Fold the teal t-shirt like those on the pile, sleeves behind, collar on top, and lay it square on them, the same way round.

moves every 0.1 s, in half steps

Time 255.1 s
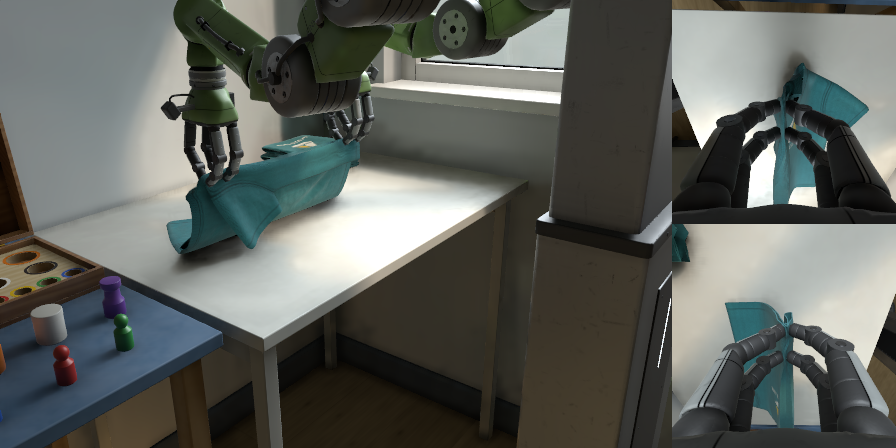C521 R510578571497600502577504437001t518496647i518512647m482510647r482493648e561521511 L452578501497600502423496563001t519506646i518490647m482490647r482507647e499528439

R517520485502500504500 L517520485504500502500
R517520483502500504500 L517522483504500504500
R519522483504500504500 L519524483502500504500
R519524483 L519524483502500504500
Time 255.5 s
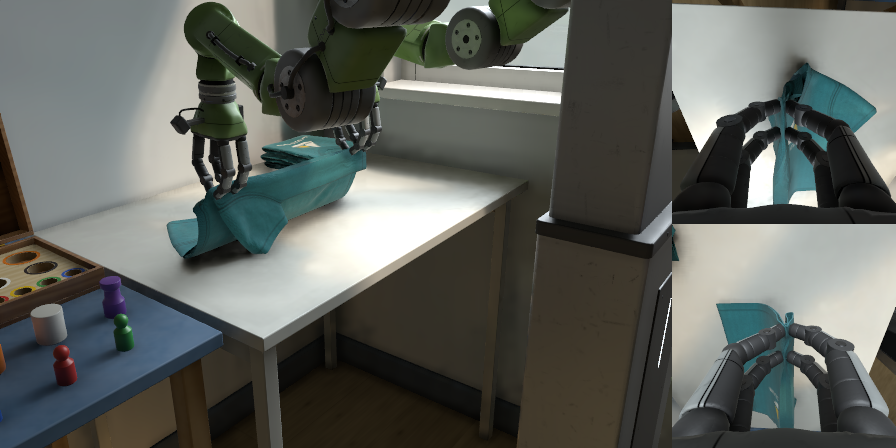C521 R513582569494600504577507437001t518496647i518512647m482510647r482493648e566524506 L455583498495600504423494563001t519506646i518490647m482490647r482507647e503532434

R519526483502500504500 L521524483504500504500
R521526483504500504500 L521526483504500504500
R523524482504500504500 L521524483504500504500
R523524480504500504500 L521524481502500504500
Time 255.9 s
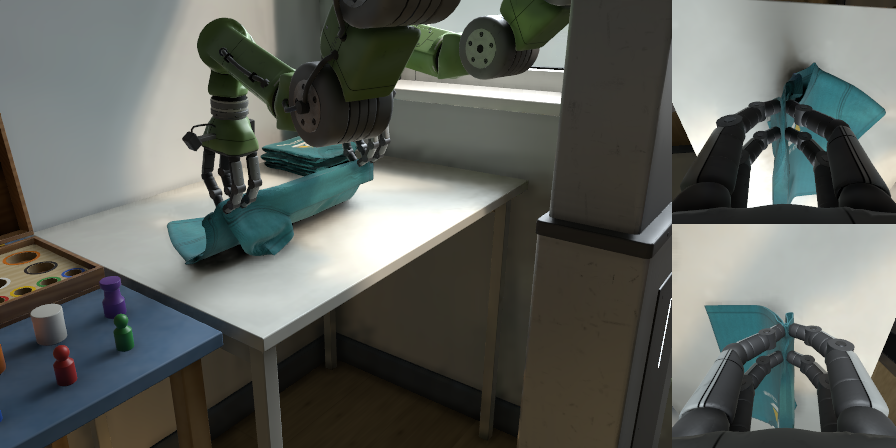C521 R517589565492599506577510437001t518496647i518512647m482510647r482493648e570527501 L460589495492599507423490563001t519506646i518490647m482490647r482507647e508535428

R521526481502500504500 L521526481502500504500
R523526480502500504500 L521526481504500504500
R521524483504500504500 L523526480504500504500
R523526480504500504500 L523526480504500506500
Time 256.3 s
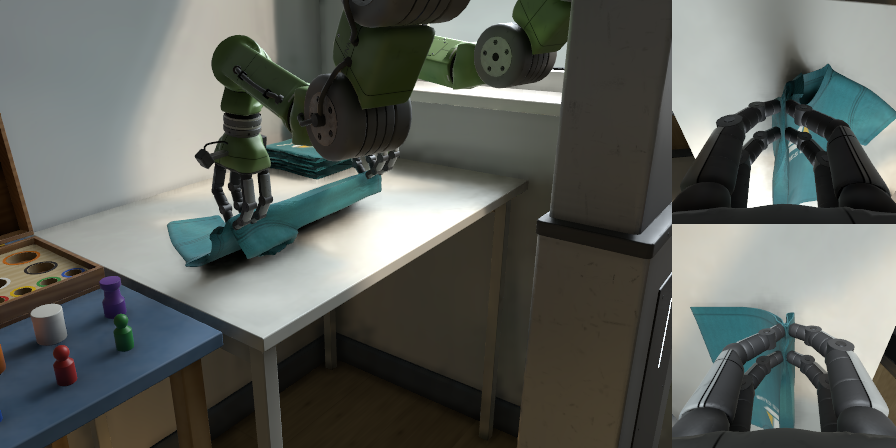C521 R522594561489599509577514437001t518496647i518512647m482509647r482492648e575530495 L464594491489599509423486563001t519507646i518490647m482490647r482507647e512538422

R523526478504500504500 L523524480
R523524480504500506500 L523524480502500504500
R523524480504500506500i500453464 L523524480504500504500
R523524480504500504500 L523526480504500506500
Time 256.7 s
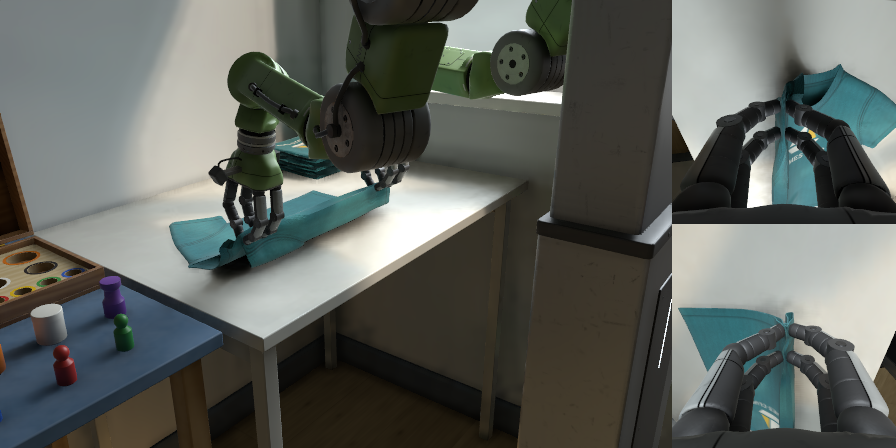C521 R526600558486598511576518438001t518496647i518512647m482509647r482492648e580532489 L469599487486598511424482562001t519507646i518490647m482490647r482507647e517539415

R523522480504500504500 L523524480504500506500
R523522480504500506500 L521524481504500506500
R523522480504500506500m500452461 L521522481504502506500
R521520483504500506500 L521522481504502506500
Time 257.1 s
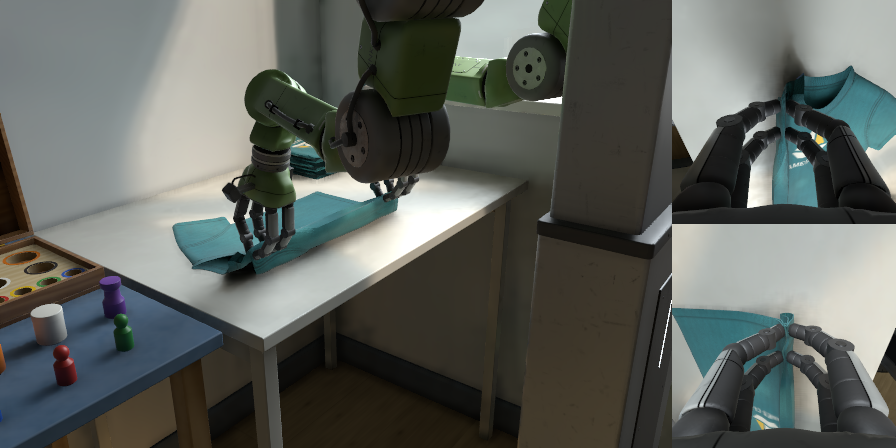C521 R531604554482597514575523438001t518496647i518512647m482509647r482492648e585533483 L473605484482597514425477562001t519507646i518490647m482490647r482507647e521540408

R521520483504500506500 L521520483504500504500
R521518483504500506500 L521518483504500504500
R521516483504500504500 L521514483504500504500
R521512483504500504500 L521512481504500504500
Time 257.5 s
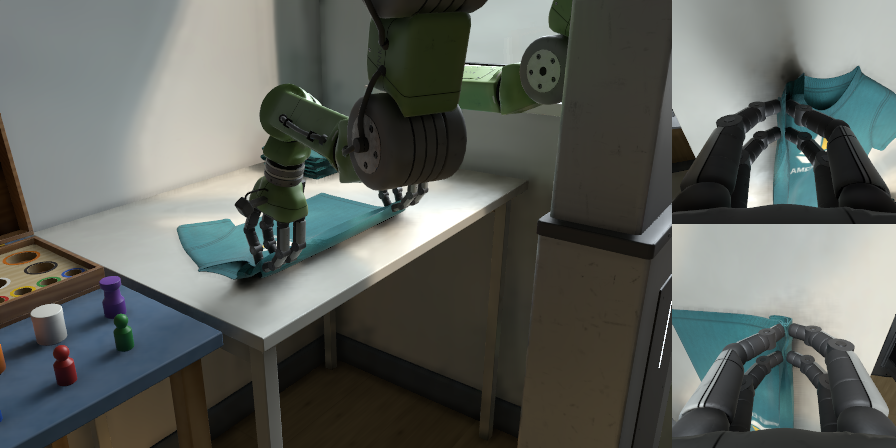C521 R535608551479596517575527439001t518496647i518512647m482509647r482492648e588533477 L477608480479596516426474561001t519507646i518490647m482491647r482507647e524541402

R519510483 L519510483504500504500
R519508483502500504500 L519510485504500504500
R517506485 L519508485
R517508487502500502500 L517506485502500502500
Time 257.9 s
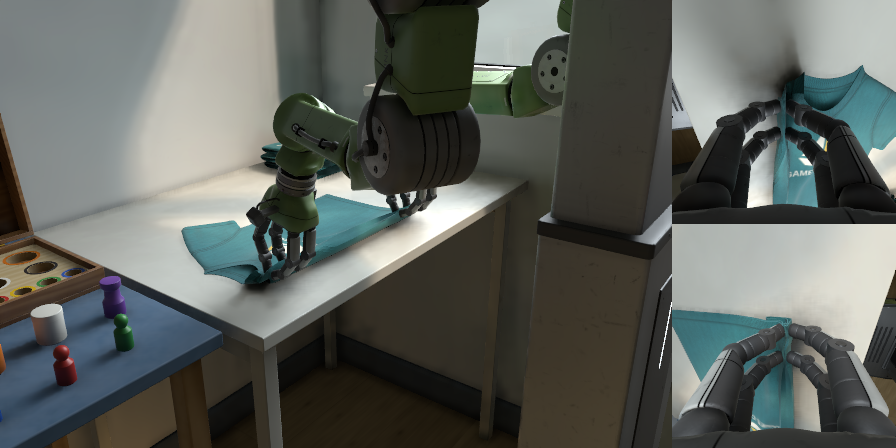C521 R538610547477596518574529439001t518496647i518512647m482509647r482492648e591533472 L481610477477596519426471561001t519507646i518490647m482491647r482507647e526540397

R515506489502500502500e511514479 L515504487e503496488
R515504487502500502500 L513504489500500502500e505500482
R513502489 L511504489502500502500
L508500493502500502500
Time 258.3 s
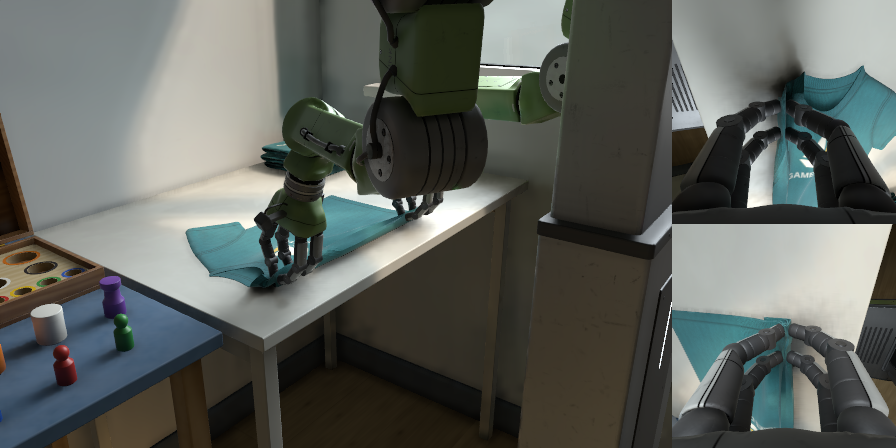C521 R541611545476595519574531440001t518496647i518512647m482509647r482492648e593535468 L483611475476595520427469560001t519507646i518490647m482491647r482507647e527540393

hold
hold
hold
hold
hold
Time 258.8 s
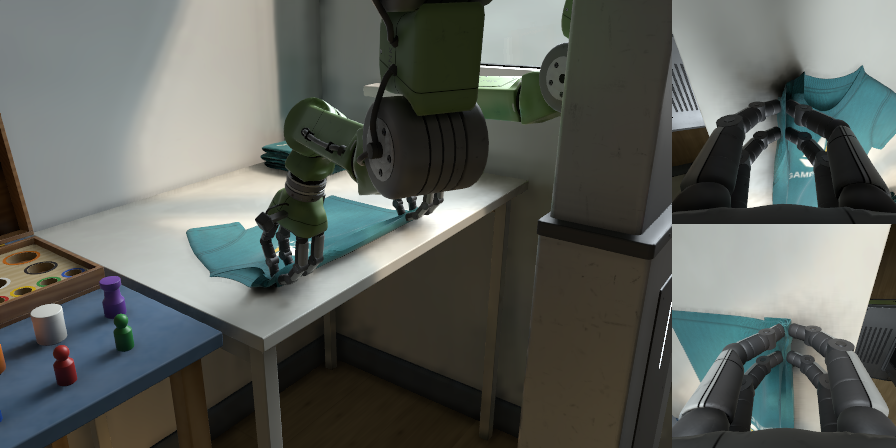C521 R541611545476595519574531440001t518496647i518512647m482509647r482492648e593535468 L483611475476595520427469560001t519507646i518490647m482491647r482507647e527540392

hold
R500500500
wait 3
Rt500530478i500457469m500456467r500543465e502514496 Lt500471480i500543468m500543467r500459467e500498500
Rt500509492i500479488m500479487r500520486 Lt500491493i500520488m500520487r500482487
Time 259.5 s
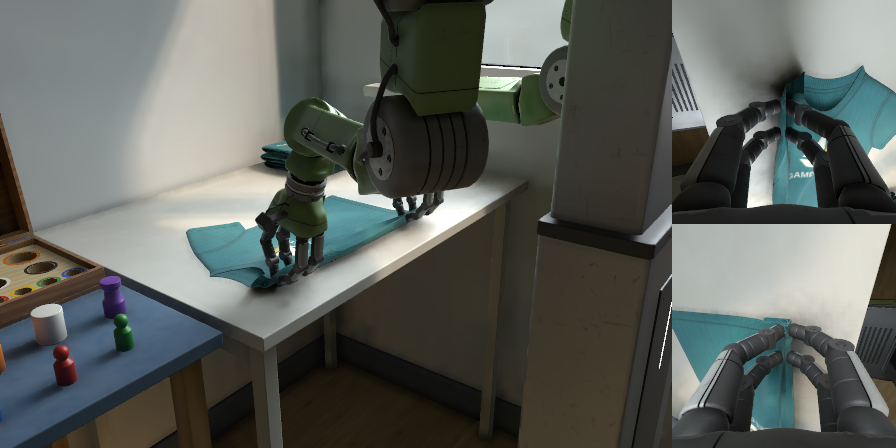C521 R541611545476595519574531440001t518495647i518512647m482509647r482492648e593536468 L483611475476595520427469560001t519507646i518490647m482491647r482507647e527540392

Rt500482499i500509499m500511499r500487498 Lt500517499i500489498m500489498r500514498
Rt500473500i500522500m500524500r500476499 Lt500525500i500476500m500476500r500525500
Rt500472501i500527502m500528501r500473500 Lt500527501i500471501m500472501r500529501
Rt500485500i500517501m500519500r500482500 Lt500514501i500482501m500482501r500518501
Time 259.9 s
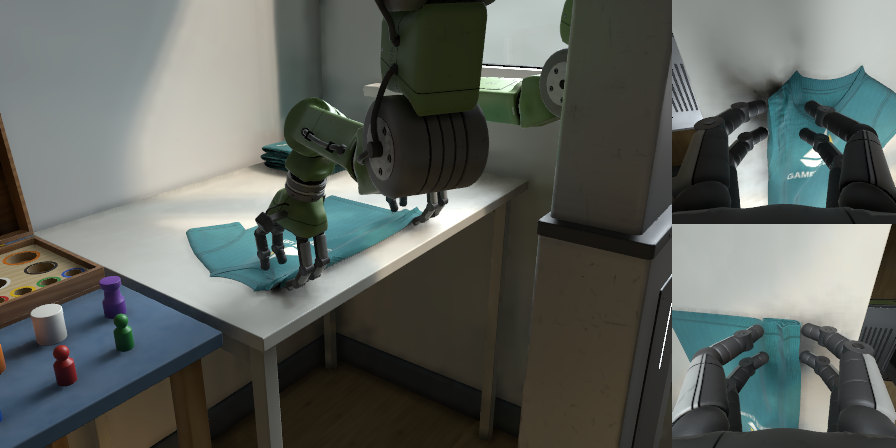C521 R541611545476595519574531440049t518467647i518531647m482531647r482469647e593537467 L483611475476595520427469560049t519533646i518469646m482469646r482531646e527540392

Rt500496500i500506500m500506500r500494500 Lt500503500i500494500m500494500r500506500
Rt500501500
Ri500499500
Rt500501500
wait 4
R502494498 L502494498
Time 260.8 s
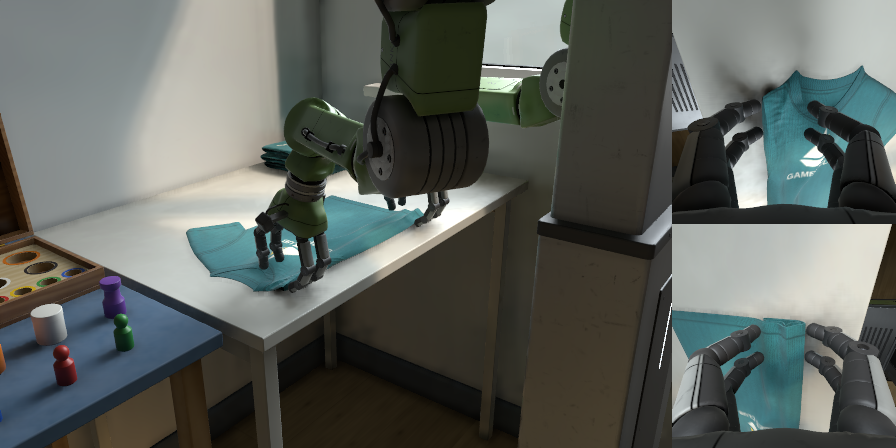C521 R541611545476595519574531440051t518467647i518533647m482533647r482467647e593537468 L483611475476595520427469560051t519533646i518466646m482466646r482533646e527540392

R506484496 L506486494
R510474493 L509476491
R509470491 L510470493
R509470491 L508468493
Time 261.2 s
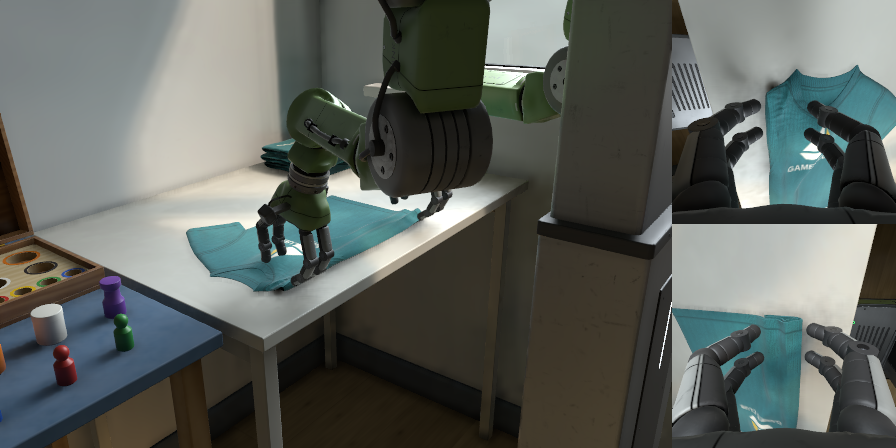C521 R542607544476595519574531440051t518467647i518533647m482533647r482467647e594536465 L485607474476595520427469560051t519533646i518466646m482466646r482533646e528539390

R506472496 L506472496
R500474500498500498500 L500474500498500498500
R492478507496500496500 L492478507496500496500
R483480515496500494500 L483478515494500494500
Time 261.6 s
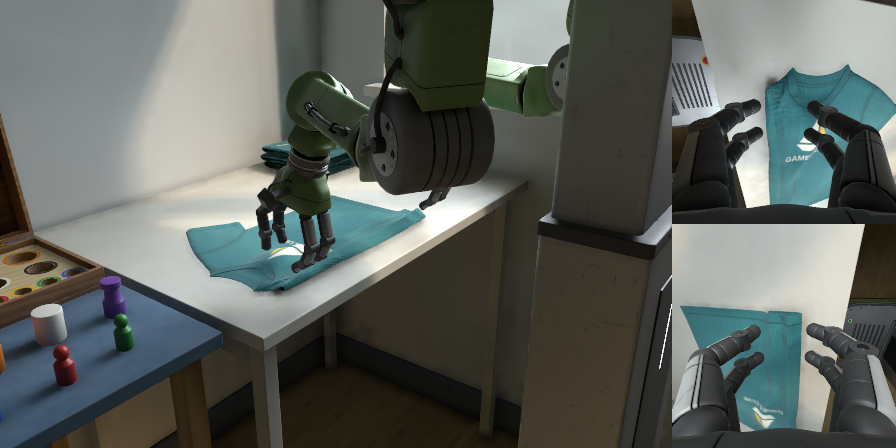C521 R542601544477596518574529439051t518467647i518533647m482533647r482467647e594535466 L485601474477595519426470561051t519533646i518466646m482466646r482533646e528538391

R473480522496500494500 L475480522493500492500
R466480528494500494500 L468482528493500492500
R460482533493500492500 L460482533496500494500
R456486535493500492500 L454484535496500494500
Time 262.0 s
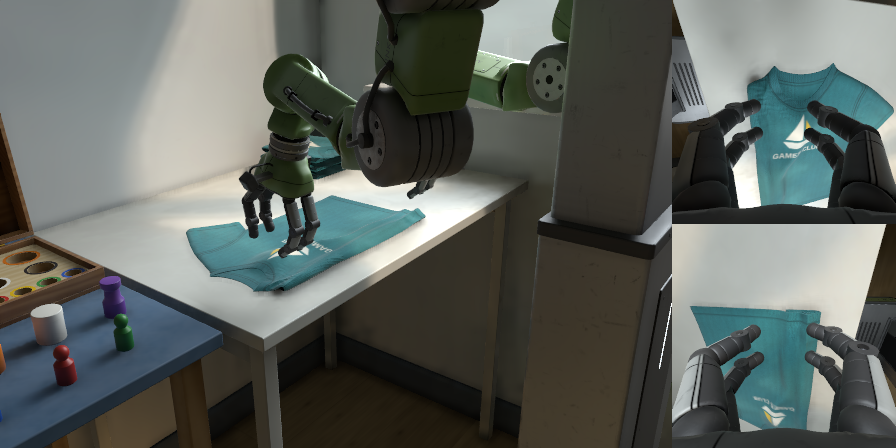C521 R536597550482597514575523438051t518467647i518533647m482533647r482467647e589536476 L479597479482597515425477562051t519533646i518466646m482466646r482533646e524539401

R452488537493500492500 L452486537493500492500
R452488537495500492500 L454490537493500492500
R454490537495500492500 L456492537494500494500
R460496533494500494500 L460496533494500494500
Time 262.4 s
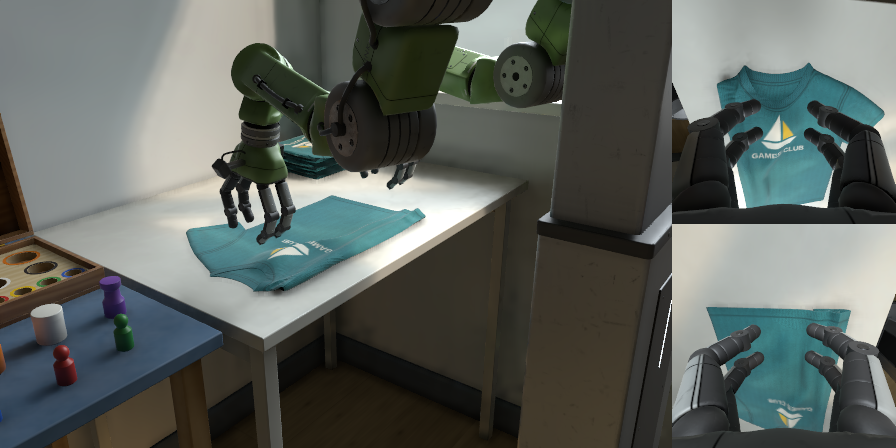C521 R526596558487599510576516437051t518467647i518533647m482533647r482467647e580536489 L469596487487599510424483563051t519533646i518466646m482466646r482533646e517539415

R462498531494500494500 L462498531495500492500
R466502526496500494500 L466500526495500492500
R466502526496500494500 L466502526496500494500
R466504526496500494500 L468504526496500494500
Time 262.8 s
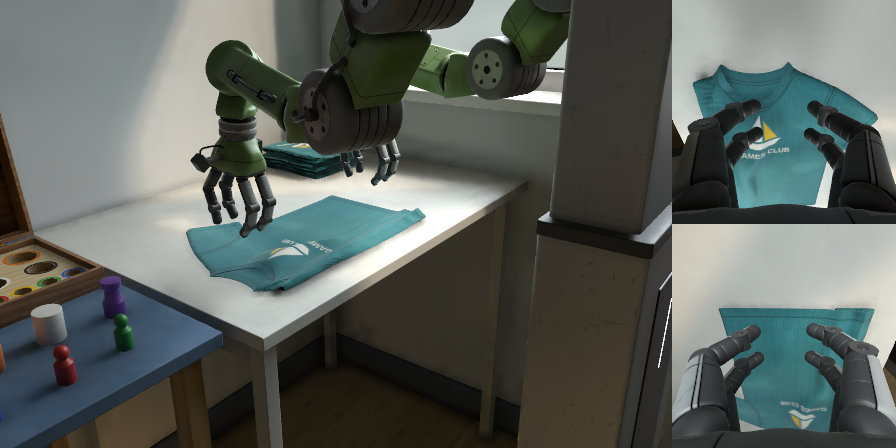C521 R518596564492599506577510437051t518467647i518533647m482533647r482467647e572535500 L461596493492599506423490563051t519533646i518466646m482466646r482533646e509536426

R468504526496500494500 L470506526496500494500
R469508522496500494500 L469506524496500494500
R471508522496500494500 L471508522496500496500
R475508520496500496500 L475508520496500496500
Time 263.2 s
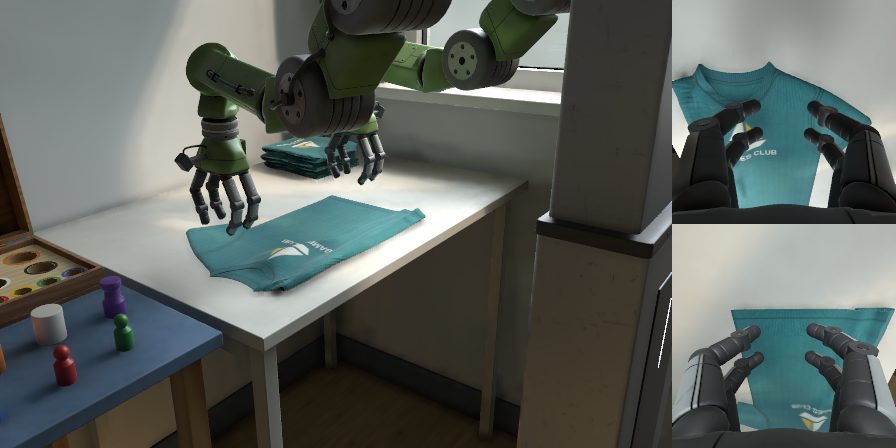C521 R512598569497600502577504437051t518467647i518533647m482533647r482467647e564532508 L455598499497600503423496564051t519533646i518466646m482466646r482533646e502533435

R477508518498500496500 L477508518496500496500
R481508513498500496500 L481508513
R483506511 L485508511498500498500
R489502509500500498500 L488506507
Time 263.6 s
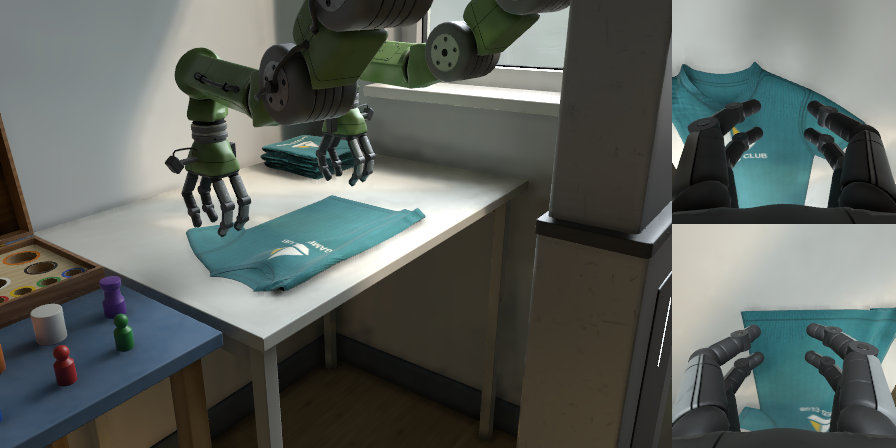C521 R507600573499600500577501437051t518467647i518533647m482533647r482467647e558529514 L451600502499600500423499564051t519533646i518466646m482466646r482533646e497531440

L494500502
R500498500500500500500
hold
hold
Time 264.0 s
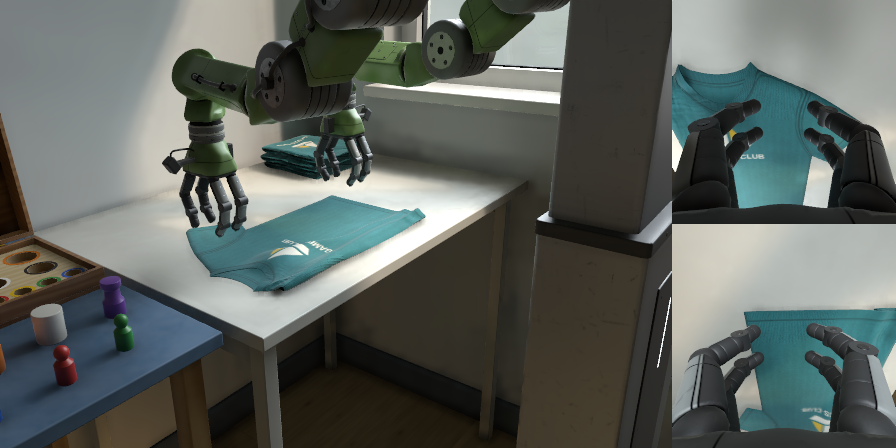C521 R506600574500600500577500437051t518467647i518533647m482533647r482467647e557529515 L450600503499600500423500564051t519533646i518466646m482466646r482533646e496530441

hold
R502502498 L502502498
R502504496 L502506498
R504508494 L504508496
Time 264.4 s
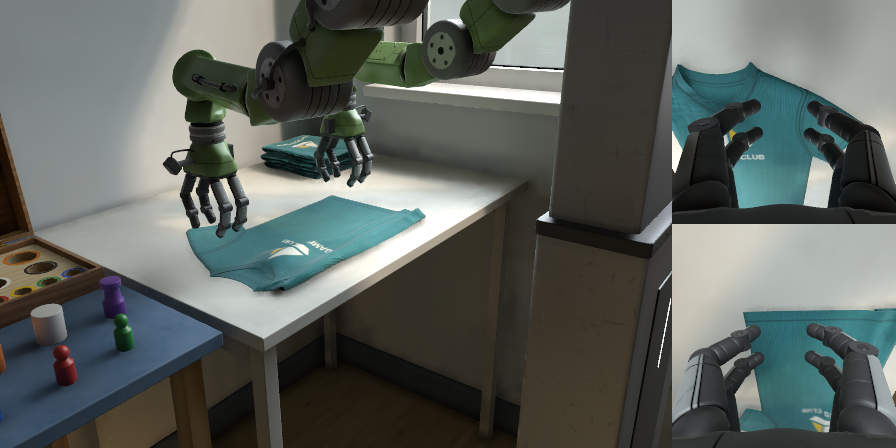C521 R507601573500600500577500437051t518467647i518533647m482533647r482467647e557529515 L450601503499600500423500564051t519533646i518466646m482466646r482533646e496530441

R506512494 L504512496
R507516492 L506516494
R507518492 L507518492
R507520490 L509522491
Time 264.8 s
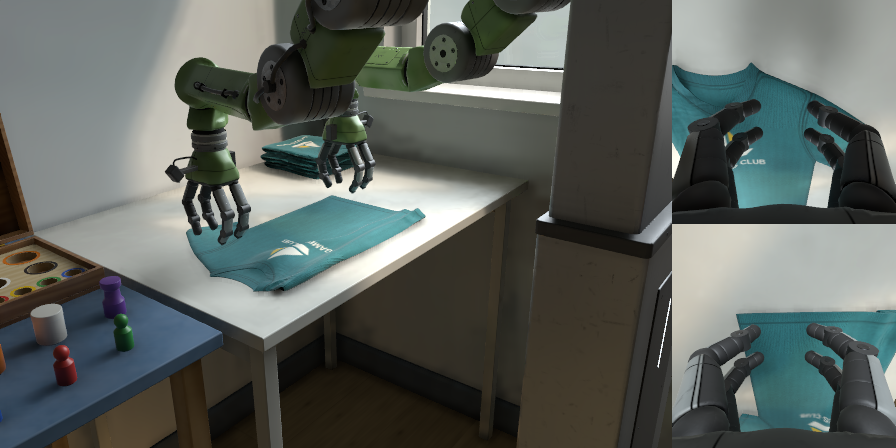C521 R508604572500600500577500437051t518467647i518533647m482533647r482467647e558530514 L451604502499600500423500564051t519533646i518466646m482466646r482533646e497531441

R507522490 L507522492
R509524489 L507524492
R509522491 L507524492
R506520494 L506522494
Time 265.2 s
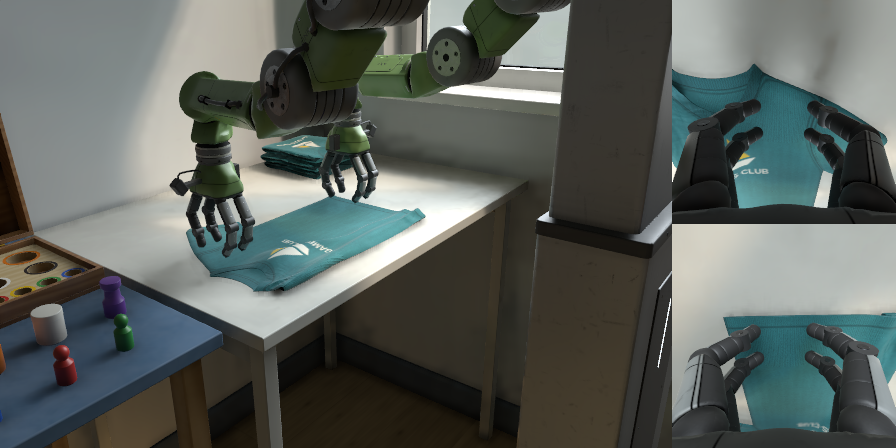C521 R509609571500600500577500437051t518467647i518533647m482533647r482467647e559532513 L452610501499600499423500564051t519533646i518466646m482466646r482533646e498533440

R502520496 L502518498
R500518498 L500518498
R500512500 L500516498
R502510498 L500510498
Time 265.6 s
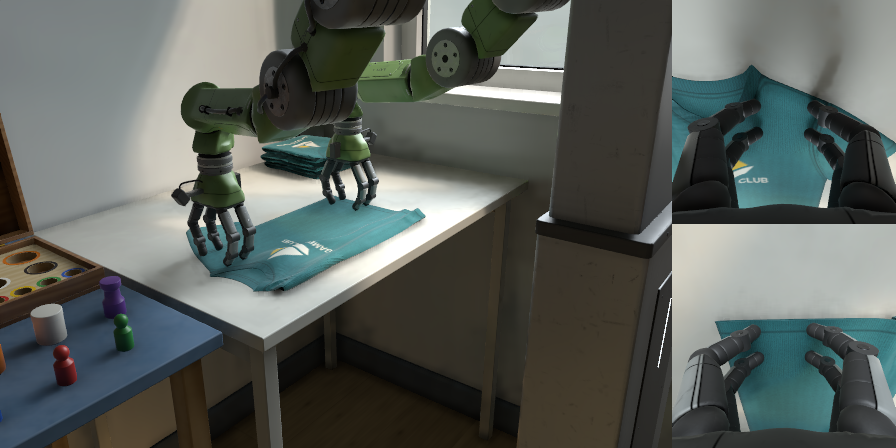C521 R509613570500600500577500437051t518467647i518533647m482533647r482467647e559532514 L452614501499600500423500564051t519533646i518466646m482466646r482533646e497533440

R502506498 L502504498
L502502498
Li500501501
Lm500500501
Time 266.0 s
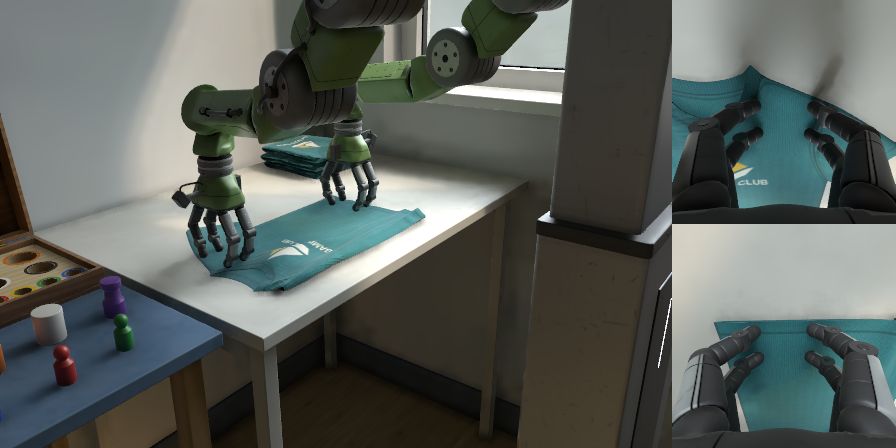C521 R509614570500600500577500437051t518467647i518533646m482533647r482467647e558532514 L452614501499600500423499564051t519533646i518467647m482467646r482533646e497533440

Rt501500500
Rt501503500i500497500m500497500r500503500 Lt500498500i500503500m500502500r500498500
R504502496t500505500i500495500m500495500r500505500 L502502496t500496500i500505500m500505500r500495500
R506502496t500505500 L504502496i500505500
R506504494t500505500i500495500m500495500r500505500 L506502494t500496500i500505500m500505500r500495500
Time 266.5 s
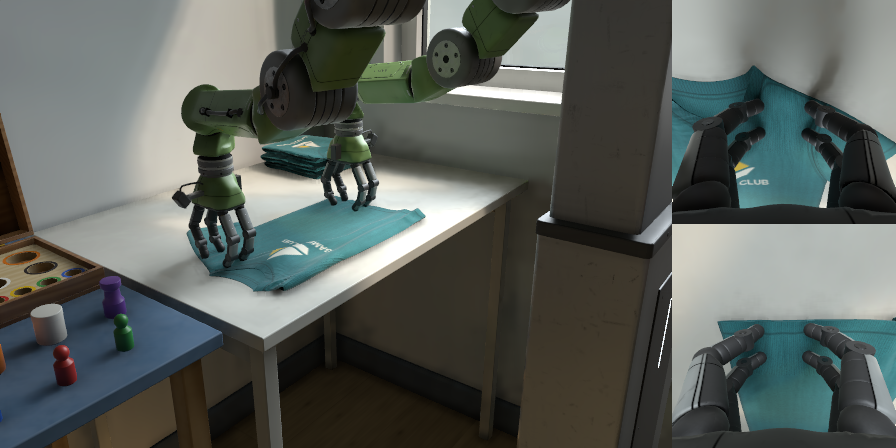C521 R510614570500600500577500437042t519471647i518530646m482530647r482470647e559532513 L453614500499600500423500564043t519530646i518470647m482470646r482530646e497533440

R506504494t500505500i500495500m500495500r500505500 L506502494t500496500i500505500m500505500r500495500
R508502493t500505500i500495500m500495500r500505500 L506502494t500496500i500505500m500505500
R508502493t500505500i500495500m500495500r500505500 L506502494t500496500i500505500m500504500r500495500
R508504493t500505500i500496500m500495500r500505500 L506502494t500496500i500505500m500504500r500496500
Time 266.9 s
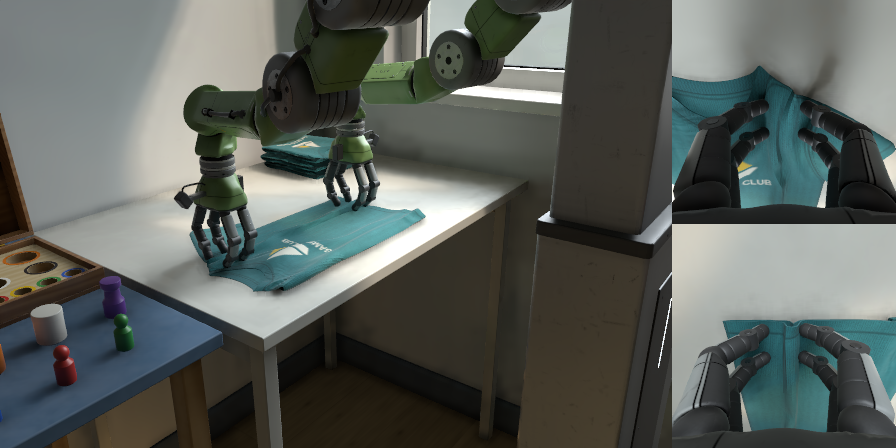C521 R511614569500600500577500437033t519476647i518525646m482525646r482475646e560533512 L454614499499600500423500564034t519525646i518475647m482475646r482526646e498533439

R508504493t500505500i500496500m500495500r500505500 L506502494t500496500i500505500m500504500r500496500
R508502493t500505500i500496500m500495500r500505500 L506502494t500496500i500505500m500504500r500496500
R508502493t500505500i500496500m500495500r500505500 L506502494t500496500i500505500m500504500r500496500
R508504493t500505500i500496500m500495500r500505500 L506502494t500496500i500505500m500504500r500496500
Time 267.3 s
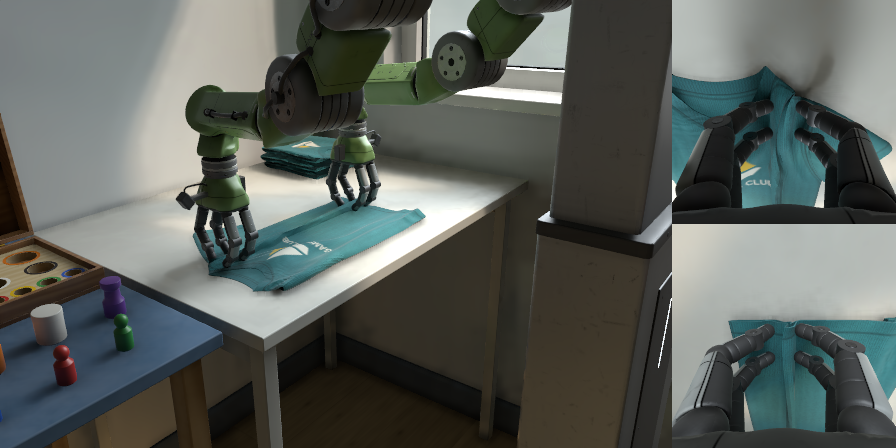C521 R512614569500600500577500437021t519483647i518520646m482519646r482481646e561533511 L455614499499600500423499564023t519520646i518481646m482480646r482521646e499534438

R506502494t500505500i500496500m500495500r500505500 L506502494t500496500i500505500m500504500r500496500
R508502493t500505500i500496500m500495500r500505500 L506502494t500496500i500504500r500496500
R508504493t500505500i500496500m500495500r500505500 L506502494t500496500i500504500m500503500r500496500
R508502493t500505500i500496500m500495500r500505500 L506502494t500496500i500504500m500503500r500496500
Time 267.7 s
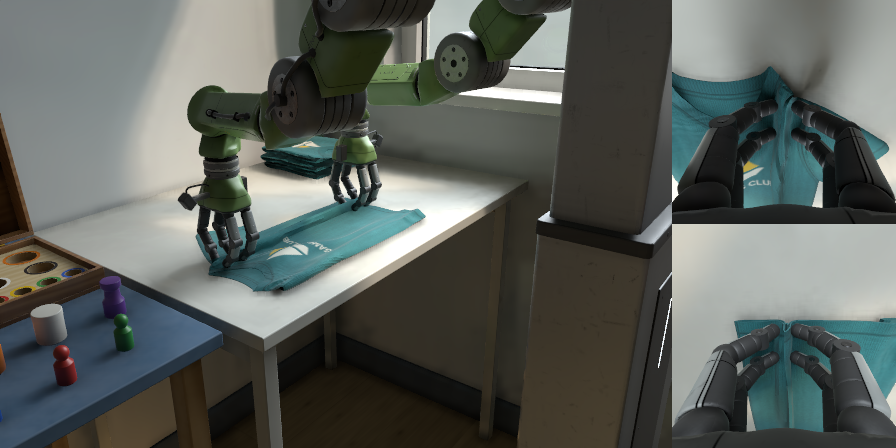C521 R513614568499600500577500437010t519489647i518515646m482514646r482487646e562534510 L456614498499600500423499564013t519515646i518486646m482484646r482516646e500535437

R507502492t500505500i500496500m500495500r500505500 L506502494500500498500t500496500i500504500m500503500r500496500
Rt500505500i500496500m500495500r500505500 L506502494t500496500i500504500m500503501r500496500
Rt500505500i500496501m500495500r500505500 Lt500496500i500504500m500503501r500496500
R504504496t500505500i500496500m500495500r500505500 Lt500496500i500504500m500503500r500496500
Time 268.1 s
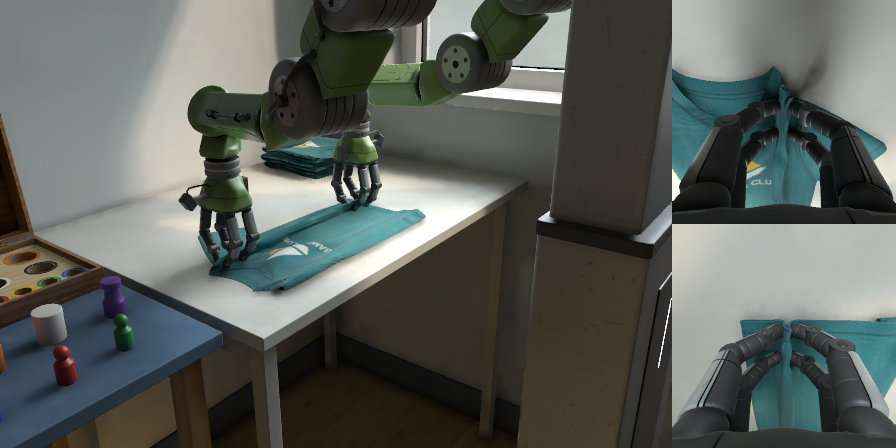C521 R513614567499600500577500437004t519493647i518513647m482510647r482491647e562534510 L456614497500600500423500564006t519511647i518489647m482488646r482512646e501535436

R504504496t500506500i500494500m500494500r500506500 Lt500495500i500505500m500504500r500496500
Rt500502499i500493499m500493499r500507499 L502502498t500495500i500505500m500504500r500496500
Ri500497499m500495499r500506499 Lt500496499i500501499m500504500r500496500
Rt500517491i500478489m500478488r500522488 Lt500499499i500501499m500505500r500495500
Rt500530483i500462476m500462474r500539474 Lm500506500r500494500
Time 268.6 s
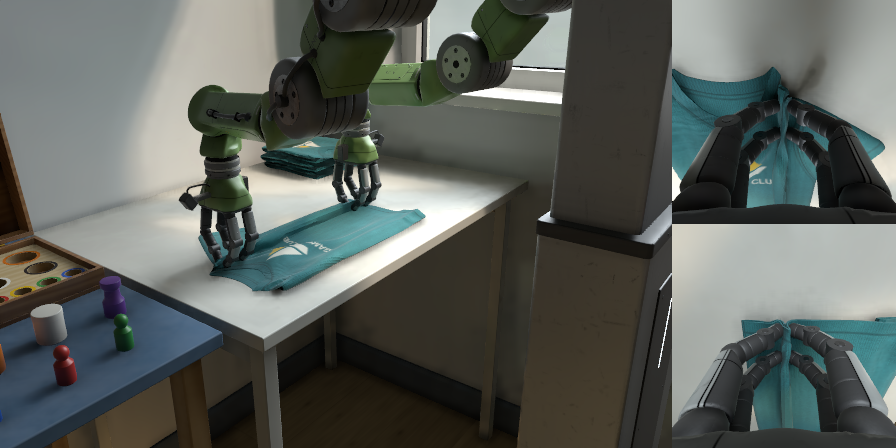C521 R513613567499600500577500437001t518494647i518511647m482509648r482492648e562534510 L456614497500600500423500564006t519510647i518489647m482490647r482509648e501535436

Rt500537473i500452462m500452459r500548459 Lr500493499
Rm500452460 Lt500497499i500503499m500504498r500496498
Rt500536474 Lt500483492i500523489m500524487r500476487
Lt500472483i500538475m500539473r500461472
Lt500466476i500546463m500547461r500453461
Lt500467477m500547462
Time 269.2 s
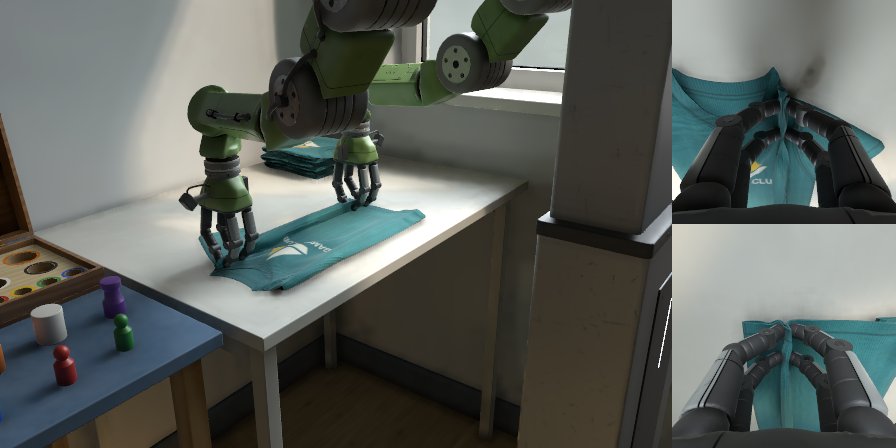C521 R513614567499600500577500437000t518496647i518512647m482509648r482492648e562534510 L456614497500600500423500564002t519507646i518490646m482491647r482508647e501535436

R504502496 L502500496i500545464
R504496496 L502492496r500454462
R504488496 L502486496
R506480498 L504478496
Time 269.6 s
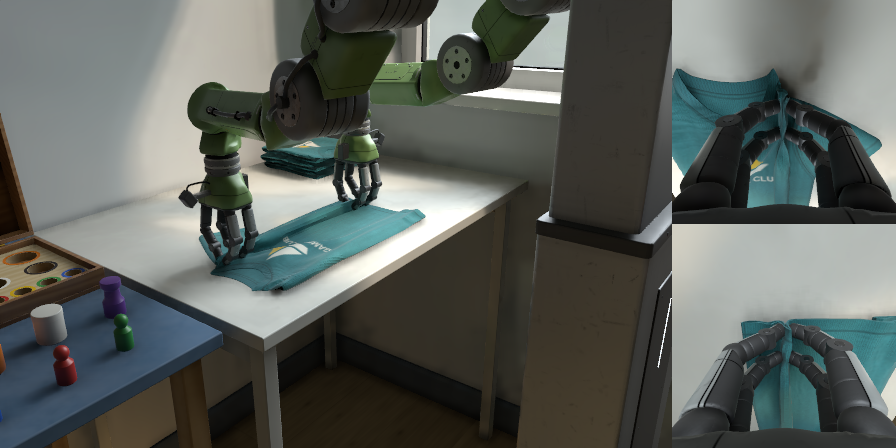C521 R514613567500600500577500437000t518496647i518512647m482509648r482492648e563534509 L457613497500600500423500564002t519507646i518490646m482491647r482508647e501535436

R506474498 L504476494
R506472496 L506474494
R508472493 L506472494
R508470493 L508470493
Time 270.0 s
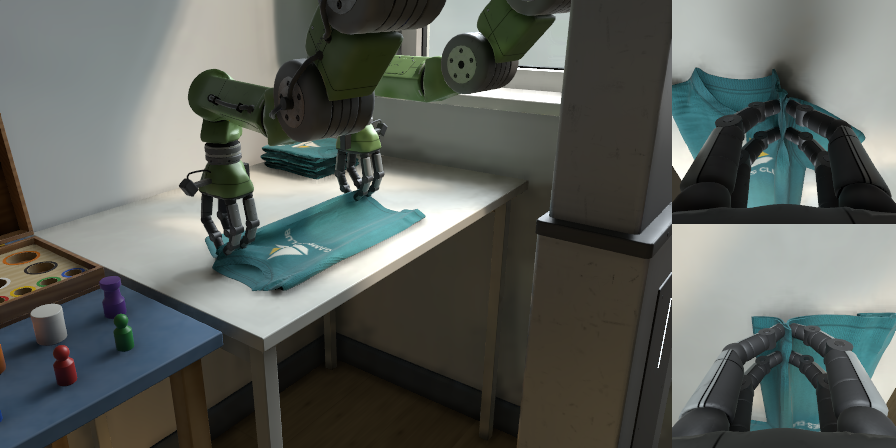C521 R515607566500600500577500437000t518496647i518512647m482509648r482492648e564534508 L458607496500600500423500564002t519507646i518490646m482491647r482508647e502535434

R509470491 L507470492
R509468491 L511468489
R513466489 L513466489
R515466487 L515466487
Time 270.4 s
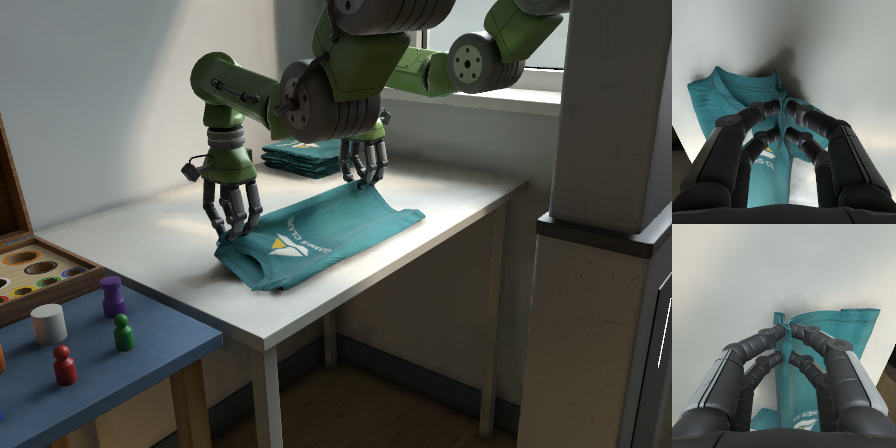C521 R517600565500600500577500437000t518496647i518512647m482509648r482492648e566534505 L460600494500600500423500564002t519507646i518490646m482491647r482508647e504535432

R517466485 L517468485
R519466485 L519466485
R519466483 L519466483
R519466483 L519466483
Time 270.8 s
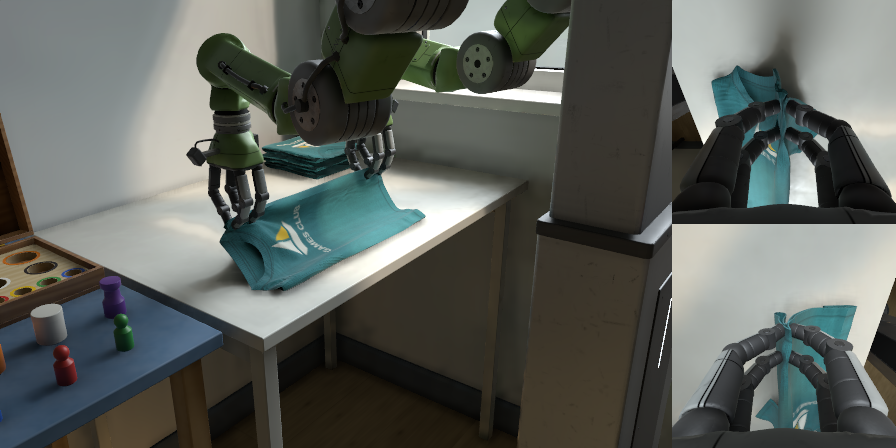C521 R521593561499600500577500437000t518496647i518512647m482509648r482492648e570533502 L464593491500600500423500564002t519507646i518490646m482491647r482508647e507535428

R521466483 L521466483
R523468482 L521468483
R523468482 L521468481
R523468480 L523468480
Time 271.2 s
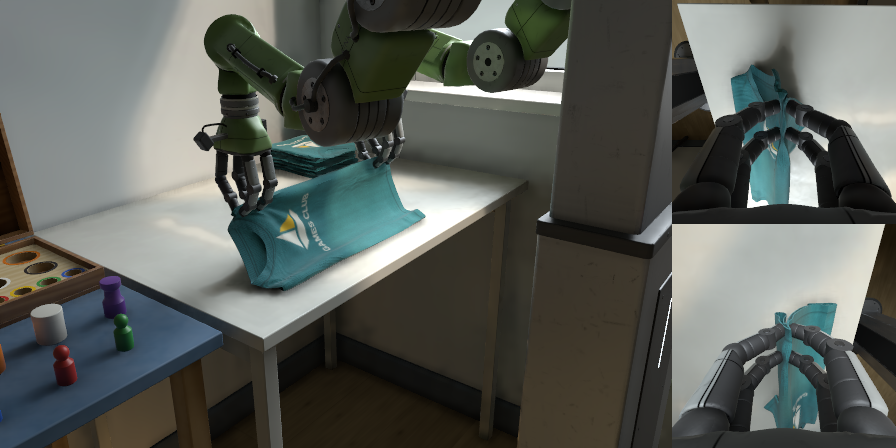C521 R525587558499600500577500437000t518496647i518512647m482509648r482492648e573532498 L467587488500600500423500564002t519507646i518490646m482491647r482508647e510534425

R523470480 L523470480
R523472480 L525472478
R525472480 L525474478
R525474478 L525476478
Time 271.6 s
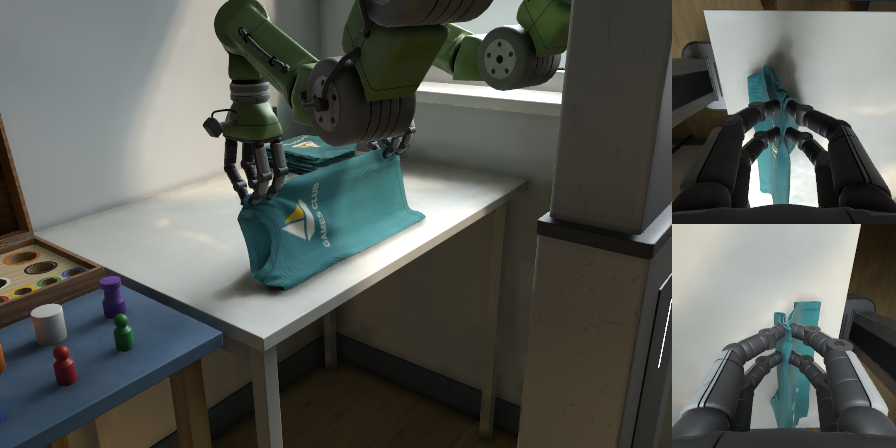C521 R530581554499600500577500437000t518496647i518512647m482509648r482492648e576531494 L472581484500600500423500564002t519507646i518490646m482491647r482508647e513533420

R525476478 L525476480
R525480478 L525478478
R525482480 L525482478
R525484480 L525486480
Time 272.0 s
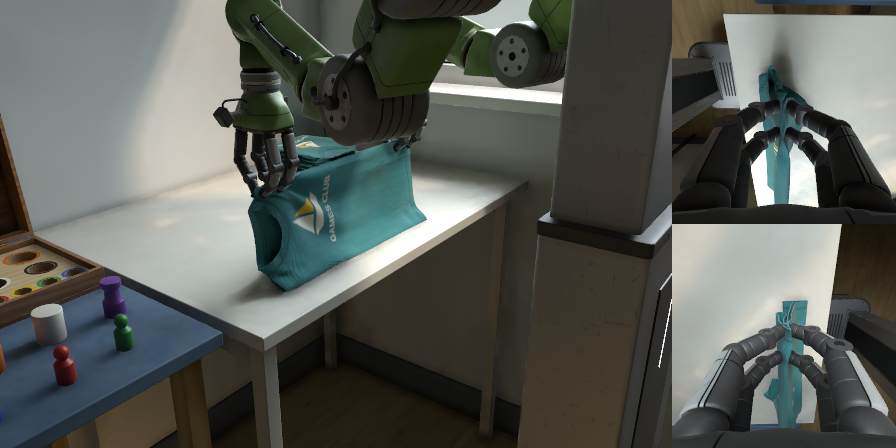C521 R535576550499600500577500437000t518496647i518512647m482509648r482492648e580529489 L478576479500600500423500564002t519507646i518490646m482491647r482508647e516532416

R523486480 L523488480
R521490483 L521490481
R521492483 L519490483
R519494483 L519492483
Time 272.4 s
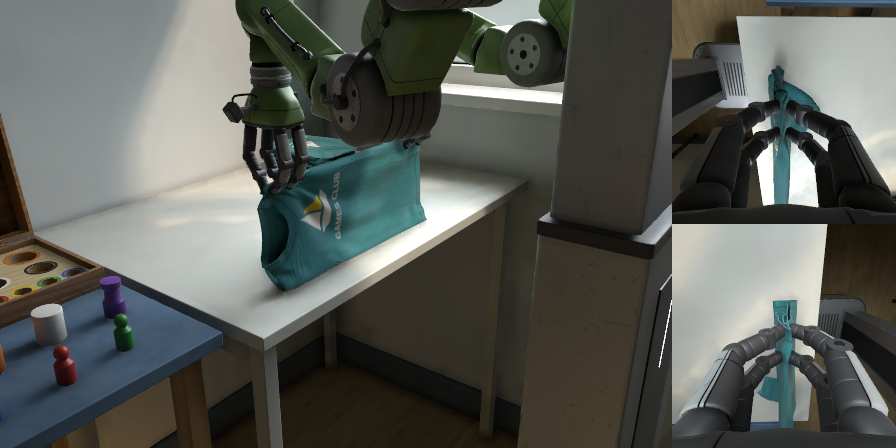C521 R540574546500600500577500437000t518496647i518512647m482509648r482492648e583528485 L482574476500600500423500564002t519507646i518490646m482491647r482508647e519532412

R517494485 L519496485
R515496487 L515496487
R513496489 L511498489
hold
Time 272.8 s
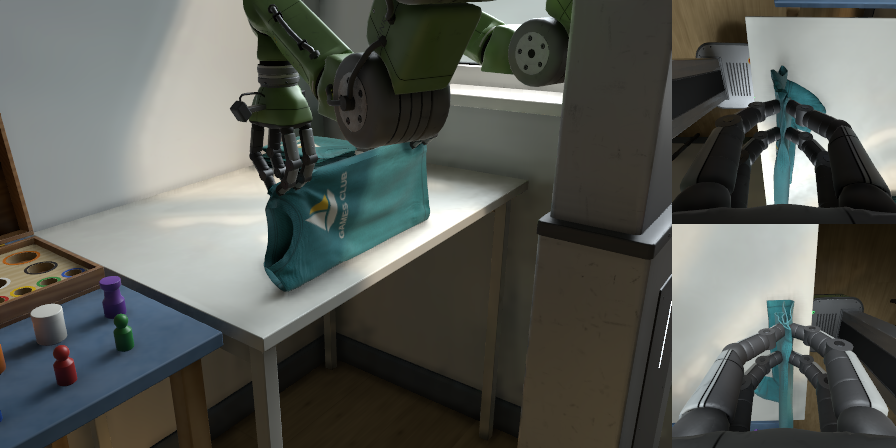C521 R542574544500600500577500437000t518496647i518512647m482509648r482492648e585528482 L485574474500600500423500564002t519507646i518490646m482491647r482508647e520531409

hold
hold
L502498498
L502498498
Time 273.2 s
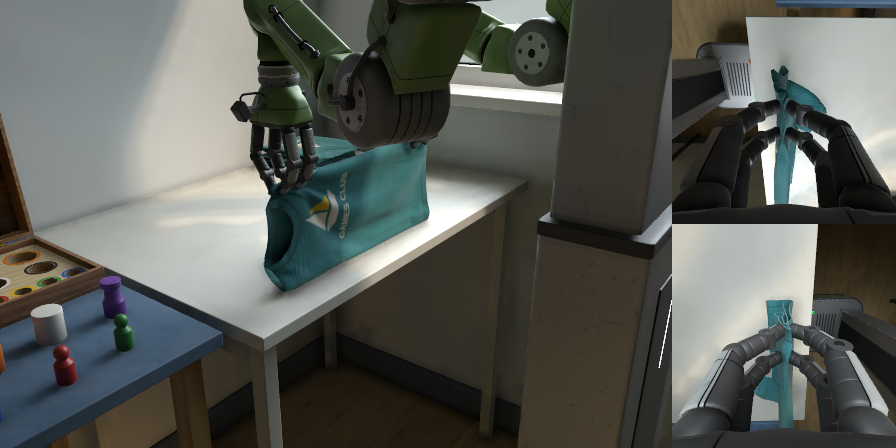C521 R542574544500600500577500437000t518496647i518512647m482509648r482492648e585528482 L485573474500600500423500564002t519507646i518490646m482491647r482508647e521531409

hold
hold
hold
hold
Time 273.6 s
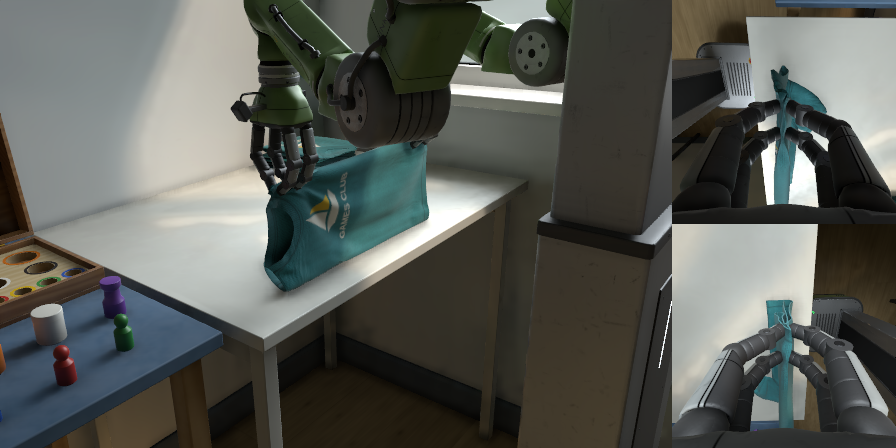C521 R542574544500600500577500437000t518496647i518512647m482509648r482492648e585528482 L485574474500600500423500564002t519507646i518490646m482491647r482508647e521531409

hold
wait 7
R498502502 L498502502
R494506504 L494506504
R492510507 L492510507
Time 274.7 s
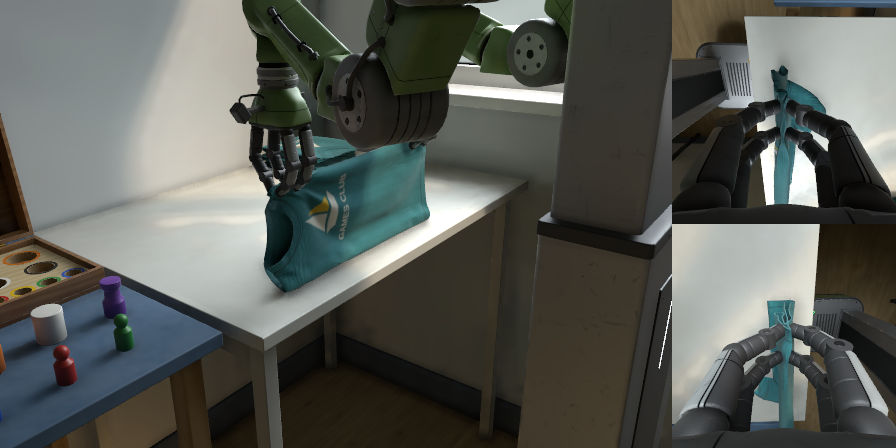C521 R542574544500600500577500437000t518496647i518512647m482509648r482492648e585528483 L484574474500600500423500564002t519507646i518490646m482491647r482508647e520531409

R490510507 L490510507
R488510507498500498500 L488510507498500498500
R489510509 L488512507
R489512509 L489512509
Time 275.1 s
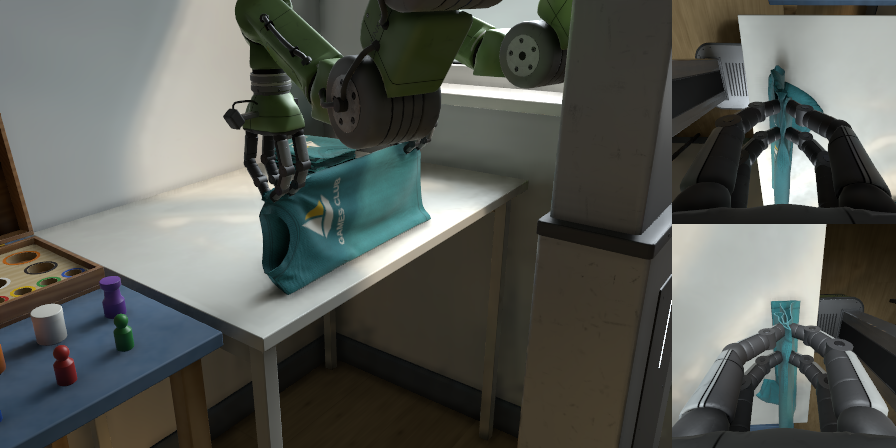C521 R539577547501600499577498437000t518496647i518512647m482509648r482492648e583529486 L482577476501600499423502564002t519507646i518490646m482491647r482508647e519532412

R489514509500500498500 L487514509500500498500
R487514511498500498500 L487514511498498498500
R485514511498500498500 L485514511498498498500
R485514513498500496500 L485514511498500498500
